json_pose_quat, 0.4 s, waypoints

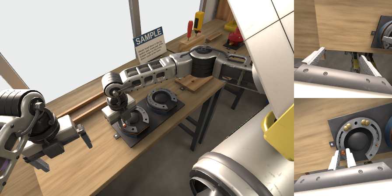R 428 146 66, 0 0 -100, 12 -99 0, 20. L 361 343 167, -1 0 -100, -3 -100 0, 110. Base. Camera 62 246 582, 60 -35 -72, -56 -83 -6
{"right": {"position": [0.428, 0.146, 0.066], "rotation": [0.001, -0.998, -0.061, -0.001], "gripper": 0.020}, "left": {"position": [0.361, 0.343, 0.167], "rotation": [0.000, -1.000, 0.016, 0.003], "gripper": 0.110}, "base": [0.000, 0.000, 0.000]}

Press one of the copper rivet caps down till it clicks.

{"right": {"position": [0.427, 0.146, 0.078]}}
